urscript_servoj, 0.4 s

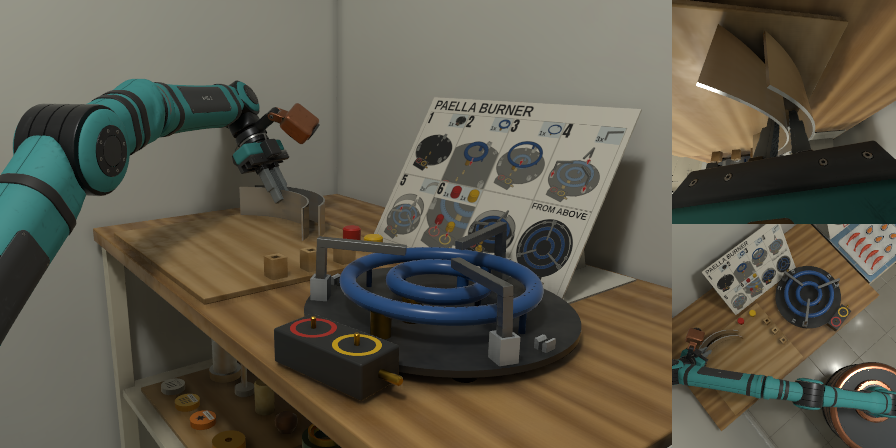R joints -53 48 44 -33 101 110, 744 709 60, 29 -50 -82, 86 50 0, 16. Camera 349 -535 327, 37 89 -25, 92 -39 0
servoj([-0.9240, 0.8409, 0.7619, -0.5678, 1.7640, 1.9228])
rq_move(219)

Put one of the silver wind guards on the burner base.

servoj([-0.9235, 0.8434, 0.7571, -0.5679, 1.7669, 1.9204])
rq_move(255)
